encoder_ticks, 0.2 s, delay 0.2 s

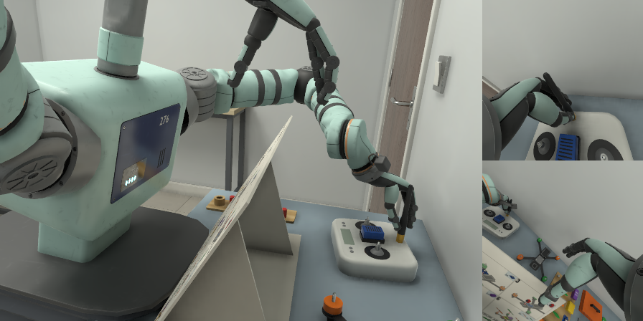R joints 147 74 -78 127 -105 112 -131, 358 -113 357, -8 0 -100, 100 0 -8, 81, tips 13 -10 103, 18 89 104, 3 90 105. L joints 90 66 -82 119 72 -94 160, 569 184 76, 26 -28 -93, -74 -67 0, 10, tips 12 -25 105, 21 -48 106, 5 -48 105. Torso joints 166. Base. Camera 428 -504 402, -25 91 -32, 96 28 4
3724,2892,1162,3492,852,3318,559,81,13,-10,103,18,89,104,3,90,105,3076,2804,1117,3401,2872,973,3871,10,12,-25,105,21,-48,106,5,-48,105,166,0,0,2048

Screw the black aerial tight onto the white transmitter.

3725,2892,1163,3492,852,3318,559,81,13,-10,103,18,89,104,3,90,105,3076,2802,1117,3398,2876,971,3870,0,13,-38,102,19,-43,104,5,-43,103,166,0,0,2048
